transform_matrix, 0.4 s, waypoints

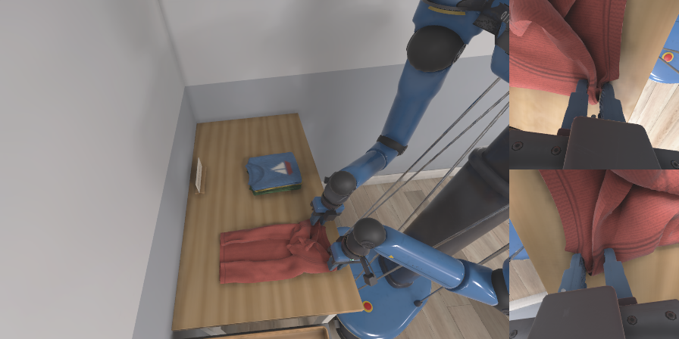R 339 -67 18, 21 0 -98, 98 -2 21, 26. L 328 95 18, 20 0 -98, -98 1 -20, 18. Base. Camera 563 336 815, -2 -65 -76, -99 11 -6
right matrix: 0.019 0.978 0.207 0.339 1.000 -0.019 -0.004 -0.067 0.000 0.207 -0.978 0.018; gripper: 0.026
left matrix: -0.011 -0.979 0.204 0.328 -1.000 0.011 0.001 0.095 -0.003 -0.204 -0.979 0.018; gripper: 0.018
base: 0.000 0.000 0.000

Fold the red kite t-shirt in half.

right matrix: 0.020 0.978 0.206 0.342 1.000 -0.019 -0.003 -0.067 0.001 0.206 -0.979 0.017; gripper: 0.008
left matrix: -0.011 -0.979 0.204 0.330 -1.000 0.011 0.002 0.095 -0.004 -0.204 -0.979 0.017; gripper: 0.007
